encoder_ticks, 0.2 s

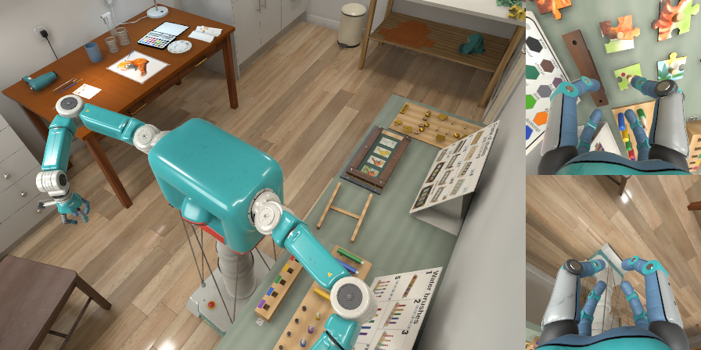R joints 66 93 -68 123 95 -79 -142, 362 -394 161, 0 -1 -100, -99 -12 0, 36, tips 0 -24 123, 25 0 123, 0 25 123, -25 0 123. L joints 61 95 -79 93 -80 68 -45, 397 557 99, -1 0 -100, 57 -82 0, 60, tips 0 40 123, 34 0 123, 0 -33 122, -34 0 123. Torso joints 465. Base. Camera 479 628 1246, -48 -42 -77, -62 78 -4
2797,3108,1272,3445,3134,1150,432,36,0,-24,123,25,0,123,0,25,123,-25,0,123,2738,3124,1149,3105,1142,2823,1537,60,0,40,123,34,0,123,0,-33,122,-34,0,123,465,0,0,2048

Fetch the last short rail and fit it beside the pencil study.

2797,3108,1272,3445,3134,1149,432,36,0,-24,122,25,0,123,0,25,123,-25,0,123,2721,3106,1146,3028,1157,2811,1571,55,0,36,123,33,0,122,0,-33,123,-33,0,122,465,0,0,2048
